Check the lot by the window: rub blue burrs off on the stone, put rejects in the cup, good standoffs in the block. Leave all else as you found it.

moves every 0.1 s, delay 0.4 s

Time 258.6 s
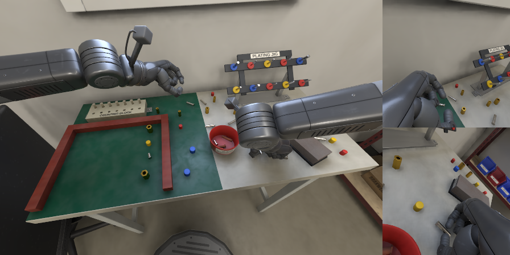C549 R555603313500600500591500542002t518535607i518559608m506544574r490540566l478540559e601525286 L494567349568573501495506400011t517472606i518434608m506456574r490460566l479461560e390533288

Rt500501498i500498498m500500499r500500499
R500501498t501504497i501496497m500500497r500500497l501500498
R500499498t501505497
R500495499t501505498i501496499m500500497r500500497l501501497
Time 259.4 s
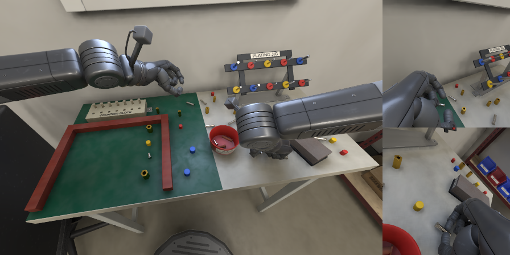C549 R555602313500600500591500542000t518536605i519554607m507544571r490540564l479540557e601525286 L494568349568573501495506400011t517472606i518434608m506456574r490460566l479461560e390533288

R483474538514480509500m500500497l500501498e509494489
R477475548518474513500m500500497r500501497l500501498e517501487
R471477550519471517500e520510488
R464477545519469519500m500501498l500501498
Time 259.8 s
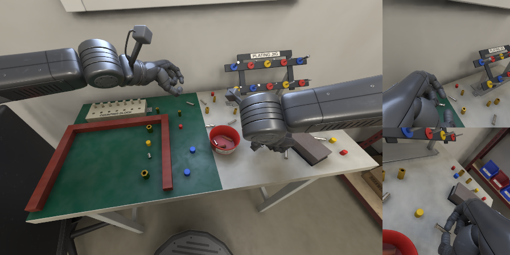C549 R553595316497600504588500547000t517537605i519554607m507544567r490540560l479540554e603522284 L494567349568573501495506400011t517472606i518434608m506456574r490460566l479461560e390533288

R454479533517469521500r499501499
R445480522515469523500e511524500
R440481513511470524500e504522505
R440483508508473523500r500502499e497523511
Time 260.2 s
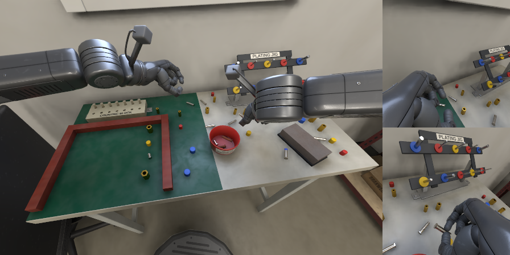C549 R541586336474594522566501575000t517537605i519554607m507544564r490541557l478541552e608522279 L494568350568573501495506400011t517472606i518434608m506456574r490460566l479461560e390533288

R446488508506479519500e489519516
R456496510503485514500
R470499510501492508500
R483502507
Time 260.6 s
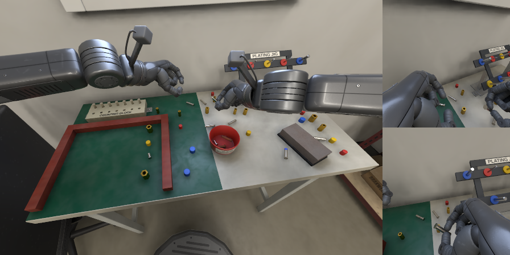C549 R521578344442579520533501594000t517537605i519554607m507545563r490542556l478542551e612530279 L494568350568573501495505400011t517472606i518434608m506456574r490460566l479461560e390533288

R493502503
R498500500
hold
hold
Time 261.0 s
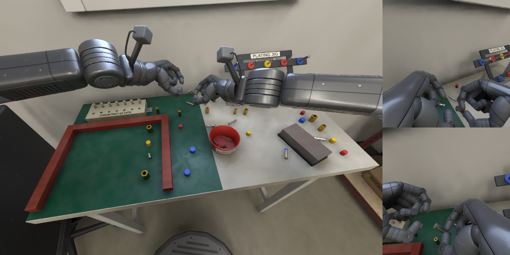C549 R501575348424565508511500599000t517537605i519554607m507545563r490543556l478542551e607536285 L494568349568573501495506400011t517472606i518434608m506456574r490460566l479461560e390533288

hold
L503502499
L506505498501500501500
L509509497501500502500
L511510497t500497500i500503500
L510509498t500495500i500505500
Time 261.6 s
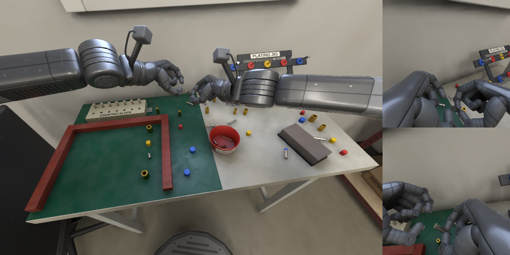C549 R500576349424564508511500599000t517537605i519554607m507545563r490543556l478542551e605537287 L494567349568573501495506400011t517472606i518434608m506456574r490460566l479461560e390533288

Rt501504499i501494497 L507506498
Li500505500
Li500505500
L501500499t500499500i500505500
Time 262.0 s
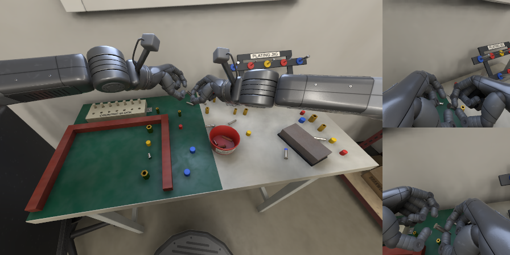C549 R500576349424564508511500599000t517537605i519554607m507545563r490543556l478542551e605537287 L497571349567574501495506400011t517471606i518435608m506456574r490460566l479461560e392534290

L502501499t500498500i501505500
Lt500497500i501505500
Lt500497500i501505499
Lt500501499i500501499
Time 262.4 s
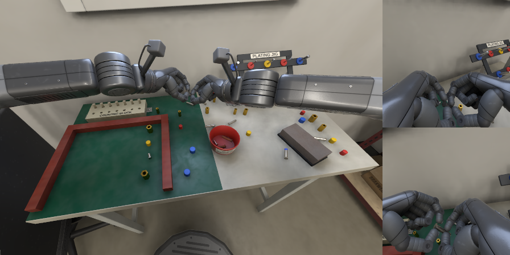C549 R500576349424564508511500599000t517537606i519554608m507545563r490543556l478542551e605537287 L499573349567574501495506400003t517467606i518441608m506456574r490460566l479461560e393534291

Lt500498498i500503498m500500499r500500499l500500499
Lt501496497i501505497m500500497r500500497l500500497
Lt501495498i501505497l501500497
Lt501494498i501506497m500500497r500500497
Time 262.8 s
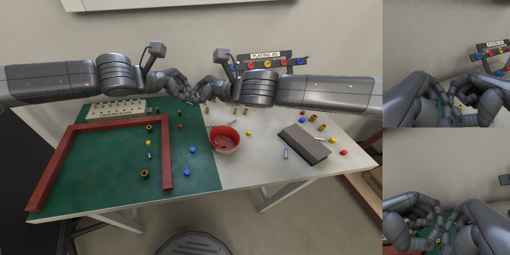C549 R500576349424564508511500599000t517536606i519554608m507545563r490543556l478542551e605537287 L499573349567574501495506400000t517465607i519445609m506456574r490460566l479461560e394535292

Rt501503499i501497498 Lm500500497r500500497l501499497
Rt500500499i500499500 Lm500500497
Rt500499500i500501500 Lm500500497r500500497l500500498
Rt500498500i500502500 Lm500500497r500499497l500500498
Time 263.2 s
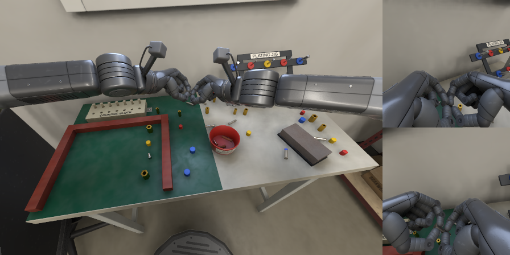C549 R500576349424564508511500599000t517536606i519554608m507545563r490543556l478542551e605537287 L499573349567574501495506400000t517465606i519446608m506456572r490460563l479461557e394535292

Rt500498500i500503500
Rt500497501i499503500 Lm500500497r500499498l500499498
Rt500494500i499508500m500499504r500498504l500498503
Rt500496500m500498507l500499503 Lm500499497r500499498l500499499
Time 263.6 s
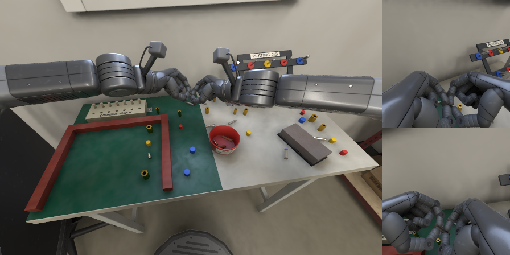C549 R500576349424564508511500599000t517535606i519554608m507545563r490543556l478542551e605537287 L499573349567574501495506400000t517464606i519446608m506456568r490460560l479460554e394535292

Rt500499500m500498507r500498507l501498506
Rm500500506l501500503
Rm500501504r500500504l500500503 Lr499499499l500499499
Rr500500502l500500502
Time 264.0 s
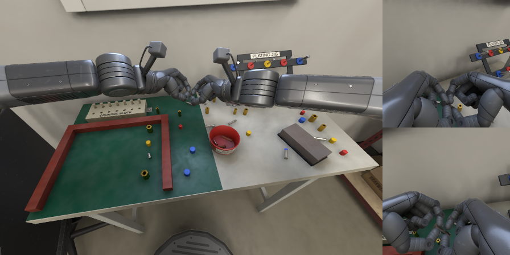C549 R500576349424564508511500599005t517531607i518559608m507545564r490543556l478541551e605537287 L499573349567574501495506400000t517464606i519446608m506456564r490459558l479460552e394535292

Rm500500502r500500502
hold
R502500499r500500501l500500501 L499497499
R504502498 L497495499e498494497
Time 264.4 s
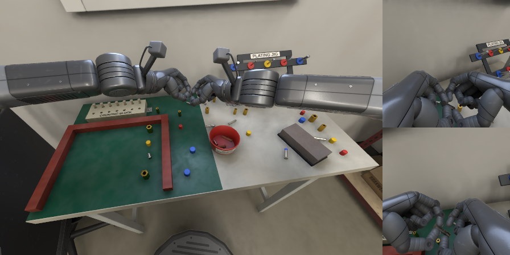C549 R500576349424564508511500599008t517530607i518564608m507543572r490541563l478540557e605537287 L499573349567574501495506400000t517464606i519446608m506455563r490458556l478459551e394535292

R506502498r500500501 L495493499
R507500498l501499501 L494493499500499501500
R510500498500503498500 L486495500500497503500
R515501497500509495500 L474497501501494505500
R519504495498517492500t500494501i499505500e499492499 L459502501501491509500
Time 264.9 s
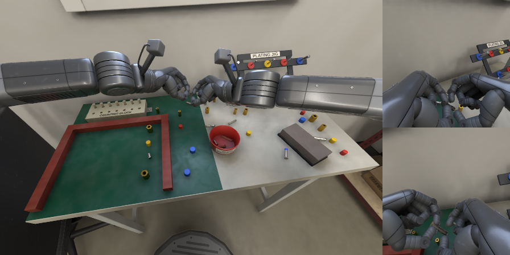C549 R501576348424564508511500599008t517530607i518564608m507543574r490541565l478540559e606537287 L498572349567574501495506400000t517464606i519446608m506455563r490457556l478458551e393534291

R521507495496525488500t500493500i499506500e488484505 L446507501500487514500
R522510495494531485500 L437512501499484517500
R523511495491535483500 L433515502498482518500e483500478
R523513495489537484500 L433516502497482518500e486503481
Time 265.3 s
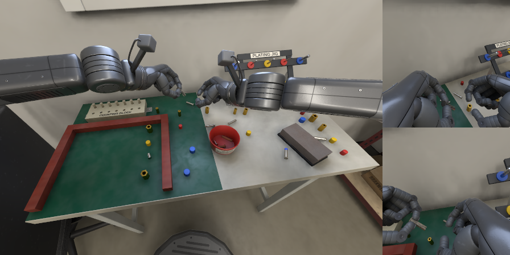C549 R506577348428568514519500598009t517530607i518564608m507543574r490540566l479539560e608537285 L490571349563578506501507400000t517464606i519446608m506455563r490457556l478458551e390532287

R523513495487538485500 L432516503496481519500e487503483
R523514495485537487500 L433516502495481519500e490505487
R522512495483537489500 L433515503494481518500e494501490
R523514495481537491500 L436515502493482517500
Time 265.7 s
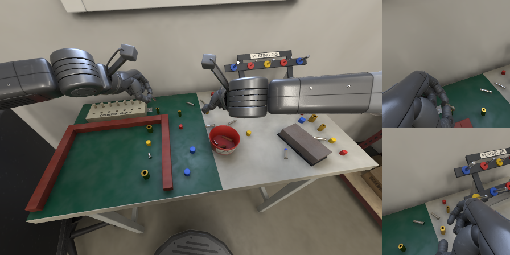C549 R516582348454582533559501581018t517524607i517570608m507543574r490541566l479539560e600531289 L464577351541590516521507403000t517464606i519446608m506455563r490457556l478458551e383533278

R523514495480537493500e468508512 L440513502492483516500
R522513495481535496500e471501508 L451511502493486513500
R520512495483533498500e474495504 L465507501495490509500
R517509497486527500500e478493502 L480503500497495505500
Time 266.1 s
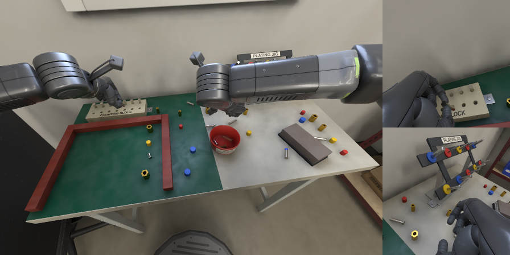C549 R527588346486594530591501541018t517524607i517570608m507543574r490540566l479539560e584527295 L435584351514598515544508411000t517464606i519446608m506455563r490457556l478458551e378534272

R512505498490520501500e485498502 L492500499499498503500
R507503498494511501500e492502502 L499500499
hold
R502499499
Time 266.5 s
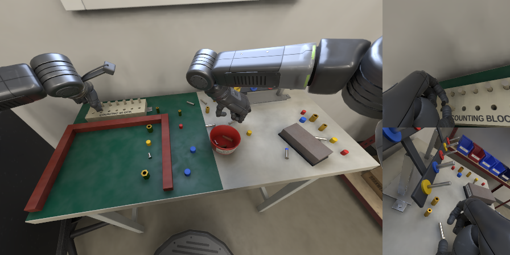C549 R536594343500600507600500493018t517524607i517570608m507543574r490541566l479539560e574528298 L417589351497600507558508419000t517464606i519446608m506455563r490457556l478458551e377535270

hold
hold
hold
hold
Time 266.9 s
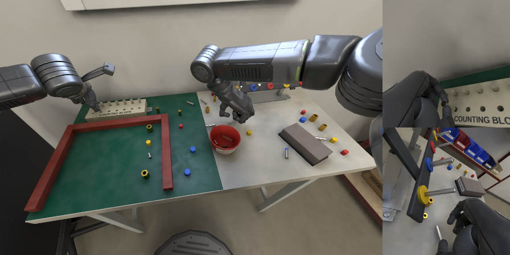C549 R538595343500600500598500479018t517524607i517570608m507543574r490541566l479539560e570527298 L415589351495600507558508419000t517464606i519446608m506455563r490457556l478458551e377535270

hold
L502498499
hold
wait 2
R500504499 L500500499
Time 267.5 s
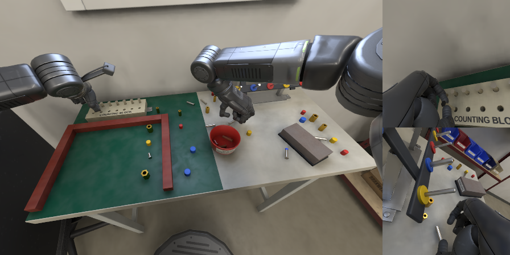C549 R538595343500600500598500479018t517524607i517570608m507543574r490541566l479539560e570527298 L415589351495600507558508419000t517464606i519446608m506455563r490457556l478458551e377535270

R500509499 L500501499500499501500
R500514499 L500503499501499502500
R501514499t500503500i500497500 L501504500
R501512499t500505500i501495500 L501507499
R501507499i501495500 L501508499t501496498i501504498
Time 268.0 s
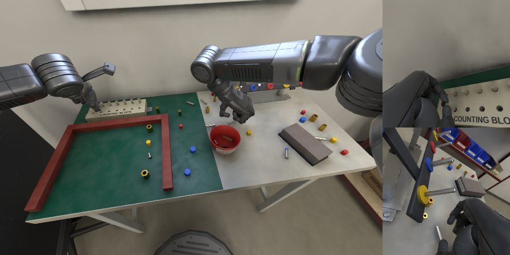C549 R538596343500600500598500479018t517524607i517570608m507543574r490541566l479539560e570528299 L416589351495600507558508419000t517464606i519446608m506455563r490457556l478458551e378535270

Rt500503500i501495500 L501508499t500499499i500502499
Ri500495500 L501506499t500501500i500499500
Rt500502500i500495500 L501503499t500501500
Rt500503500i500495501 Lt500502500i500498500
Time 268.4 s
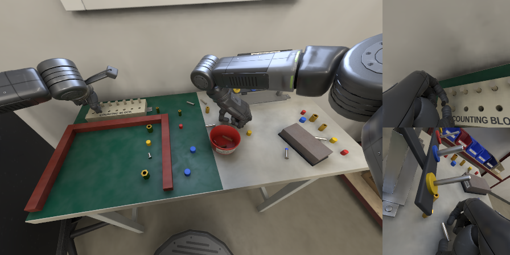C549 R538601343500600500598500479016t517525607i517568608m507543574r490541566l479539560e569531300 L415591352493599507559510420000t517464606i519446608m506455563r490457556l478458551e378536271

Rt500504500i500496501 Lt500503500i500498500
Rt500504500i500496501 Lt500505500i499493499m500501502r500501502l500501501
Rt500504500i500495500 L500496499m500501506r501503503
Rt500504500i501495500 L500494500t500501500m500502507r500502506l501502505
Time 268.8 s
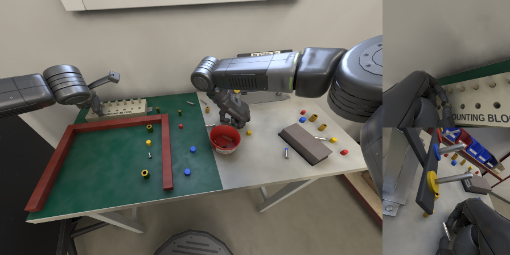C549 R538602343500600500598500479008t517529607i518561607m507543574r490541566l479539560e569531300 L416594352493599507559510420001t517466606i519445608m506455563r490457556l478458551e378537272

Rt500502500i500498500 L500489500t500498500m500501507l501501504
Rt500500499i500499499m499500499r500500499l500500499 L501485499m500500505r500500503l501501506
Rt501502498i501497498m500500497r500500497l500500498 L501482499m500500502r500500502
Rt501504497i501495497l501500497 L501483499m500500502r500500502l501501503
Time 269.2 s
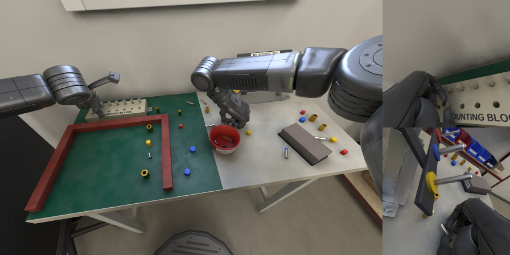C549 R538602343500600500598500479002t517533607i518557608m507543574r490541566l479539560e569531300 L415594352493599507559510420008t517470606i518439607m506456565r490459557l478459551e378537272

R500499499m500500497r500500497 L501486499m500499502r500500502l500500502
R500495499t500505498i500496499m500500497r500500497l501501497 L501489499m500499502r500500502l500500501
R501489498m500500497r500500497 Lr500500502
R505484498i501496499m500500497r500500497l500500498
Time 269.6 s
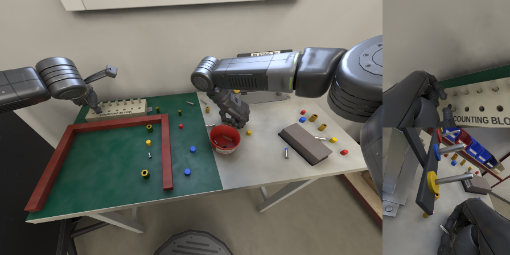C549 R538602343500600500598500479000t517535606i519555607m506543573r490540565l479539559e569531300 L415589352493599508559510420007t517469606i518437607m506457572r490460563l479461558e378536271

R516484495500497500500i501495498m500500497r500500497l500500498
R528488493500494500500t501505499m500500497l500500498
R542498490500492500500m500500497r500501497l500501498e537488487
R548505489500491500500
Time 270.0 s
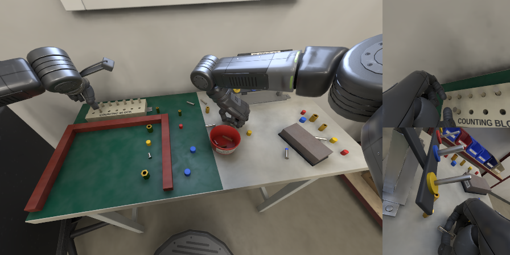C549 R538601343500600500598500479000t517536605i519554607m507544569r490540561l479540555e570530299 L415585352493600507559510420006t517468606i518437607m506457574r490460565l479461559e378535271

R541508490500492500500t501505498i501495497m500501498l500501499
R528506492500495500500
R514503495500497500500m500501498r499501499l500501499
R505500498
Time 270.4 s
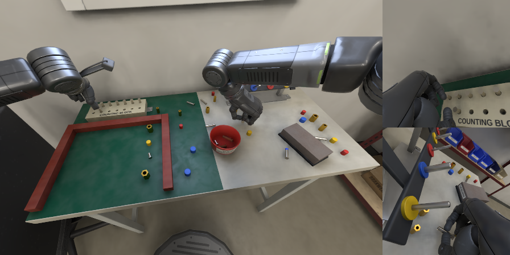C549 R548597341500600500599500486000t517536606i519553608m507544565r490540558l479540553e580526296 L416585352493600507559510420007t517468606i518437607m506456574r490460566l479461559e378535271

hold
hold
hold
R501501499 L509495498502503498500t500503500i500497500
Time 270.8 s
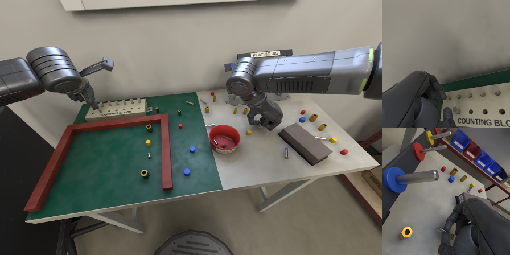C549 R560599338500600500600500495000t517537606i519554608m507545563r490541557l478541551e591525292 L415585352493599507559510420007t517468606i518437607m506456574r490460566l479461559e377535271

R501504499t501504499i500496498r500501500 L520492498503506496500e500496499
R501505499t500501499i500499499 L535488498505510492500e501494500
R501504499t500499500i500501500r500499500 L548484497507514488500e501495500
R501502499t500499500i500501500r500499500 L558481496508517484500
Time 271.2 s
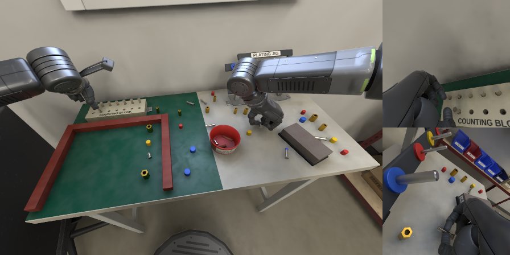C549 R560599338500600500600500495000t517537606i519554608m507545562r490542556l478542551e591525292 L415585352493600507559510420007t517468606i518437607m506456574r490460566l479461559e378535271

Rt500498500i500502500 L563480496507518482500
Rt500497500i500503500 L566479497506519480500
R501500499t500494500i499507500m500499502r500500501l500499501 L567479497505520480500e508496511
Rt500496500m500499506r500499502 L568479497503520480500e510494514
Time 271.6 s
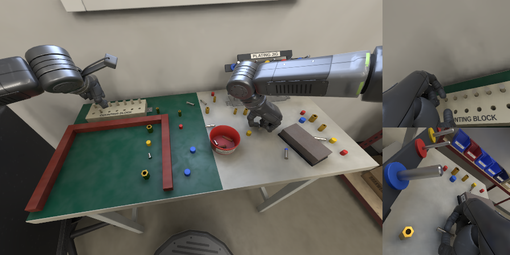C549 R560602338500600500600500495000t517536606i519554608m507545562r490542556l478542551e591526292 L428581352505599514549510413011t517471606i518434608m506456574r490460566l479461559e378534271

Rt500499500m500498507r500499505l501498505 L568479497502520480500e512495517
R501496499i500502500m500499507l501499504 L564481497501519480500e515499520
R500492499i500501500m500500506l501498503 L560485497500517482500e517500522
R500489499500495500500r500500502l501499503 L551491497500513486500e517500521
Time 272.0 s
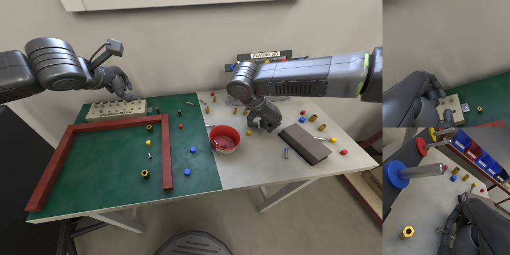C549 R560602338500600500600500495004t517532606i519558608m507545563r490541556l478541551e591527292 L455574351534592518527508404011t517471606i518434608m506456574r490460566l479461559e380533274

R501488499500489500500t500497501i499503500r500500502 L540499497500509490500e515501518
R502490500500479500500r500500502l500500502 L525504497
R501492501501471500500t500497500r500500502 L514506498500502497500
R501495500500464500500m500500501r500500502l500500501e521493485 L506504498
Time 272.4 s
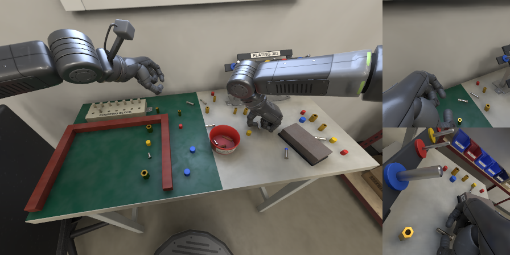C549 R560601338500600500600500495006t517531606i518563608m507543572r490540561l479539556e591526292 L482566350561579506503506400011t517471606i518434608m506456574r490460566l479461559e386531282

R501497501500460500500r500500502l500500501e525494482 L502501499500500500500
R501498501500459500500
R501498501501459500500e530500478
R501499501500459500500
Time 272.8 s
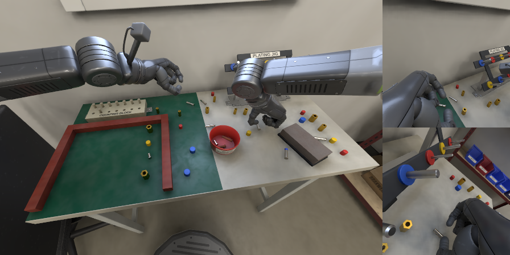C549 R561597338500600500599500516010t517529607i517565608m507543573r490540564l479539558e595523289 L494566349568574501495506400011t517471606i518434608m506456574r490460566l479461559e390532287

R501498501500458500500e530504475
R500498501500458501500
R500498501500459501500
R500499501500459500500e524510477
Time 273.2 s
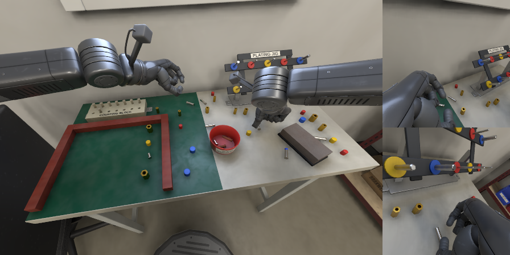C549 R561596339500600500571500571012t517528606i517566608m507543574r490540566l478538559e606521281 L495567349568573501495506400011t517471606i518434608m506456574r490460566l479461559e390532288

R500499501500459500500
R500498501501459500500
R500498501501461501500
R499498501501463501500
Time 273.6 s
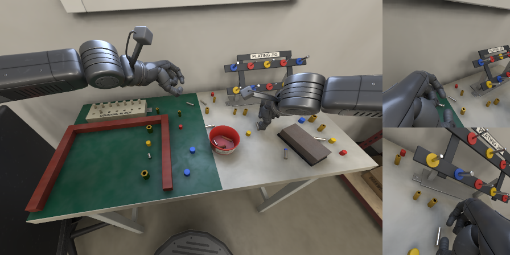C549 R561597341500600499519501598012t517528606i517566608m507543574r490540566l478538559e618525272 L495568350568573501495506400011t517471606i518434608m506456574r490460566l479461559e390532288

R499498502500463500500e507526500
R499499501500464499500e506532504
R500499500500465500500
R499498499500470500500
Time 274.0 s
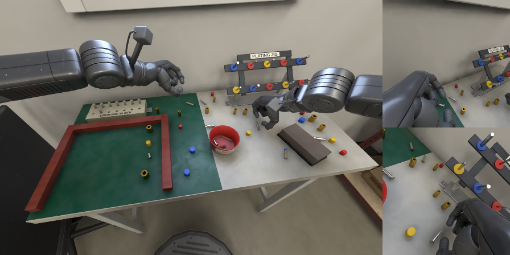C549 R560596341500600500463500593012t517528606i517566608m507543574r490540566l478538559e624529265 L495568350568573501495506400011t517471606i518434608m506456574r490460566l479461559e390532288

R499498499501478500500
R498499499501486500500
hold
hold
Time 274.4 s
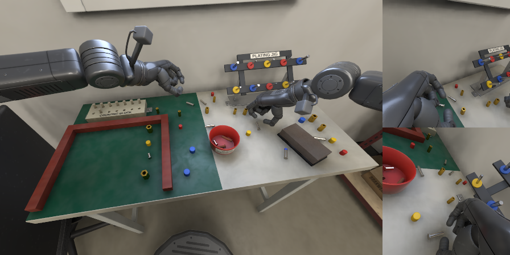C549 R560596342500600500427500568012t517528606i517566608m507543574r490540566l478538559e626539266 L495568350568573501495506400011t517471606i518434608m506456574r490460566l479461559e390532288

hold
hold
hold
L499499499
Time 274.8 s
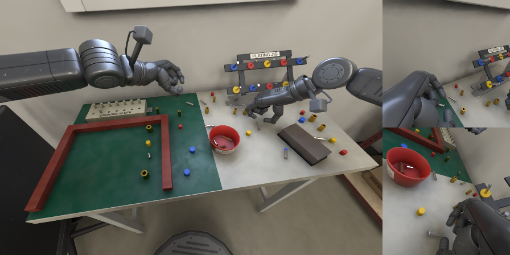C549 R560596342500600500411500545012t517528606i517566608m507543574r490540566l478538559e625542269 L495567350568573501495506400011t517471606i518434608m506456574r490460566l479461559e390532288

hold
L499499499
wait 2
R500503499500499500500 L495501497500498504500t500499500i500501500
R499509499 L490504495499497510500t500497499i500503499m500500498r500499499l500500499
R498514499500499500500 L485507492498495517500t500499500i500501500m500501500r500499500l501500500
R498515500500499500500t500502500i500497500 L482509490497493521500t500497499i500502499m500500499r500500499l500500499
R499511500500499500500t501505500i501495500 L484508490497493519500t500501501i500500501m500500501r500500501l500500501
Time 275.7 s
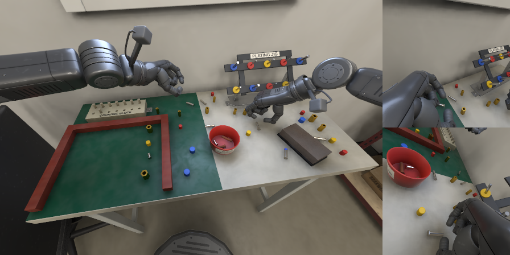C549 R560596342500600500411500546012t517528606i517566608m507543574r490540566l478538559e625542269 L494567350568573501495506400011t517471606i518434608m506456574r490460566l479461559e390532288

R499507499i501495500 L488506493497495514500
Rt500503500i501495500 L493503496498497508500
Rt500502500i501495500
Ri500495500
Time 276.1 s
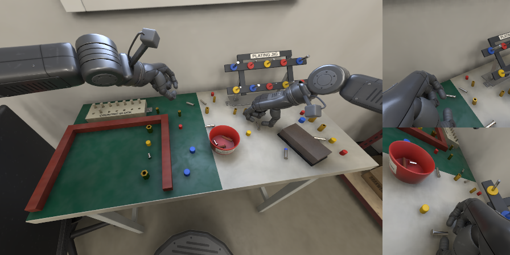C549 R559601342500600500410500544011t517528606i517565608m507543574r490540566l478538559e624544269 L488571347552585503501503400008t517469606i518436607m506457573r490459565l479461559e391528287

Rt500502500i500495500
Rt500503500i500496500
R501501499t500499500i500500501
Rt500501499i500499499m500500499r500500499
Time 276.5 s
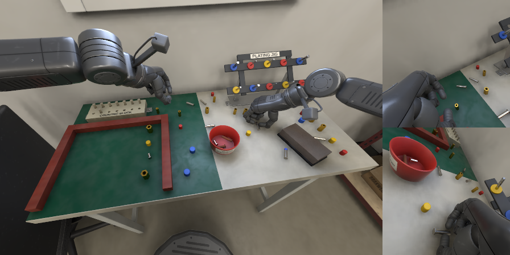C549 R559602342500600500410500544003t518533606i519559608m507543574r490540566l478538559e624545270 L484573345540592502506500400009t517470607i518436608m506457574r490460566l478461560e393525288

Rt501504498i501496498m500500497r500500497l501501498
Rt501506497i501495497l501501497
Ri501495498m500500497r500500497
R501499498m500500497r500500497l501500498
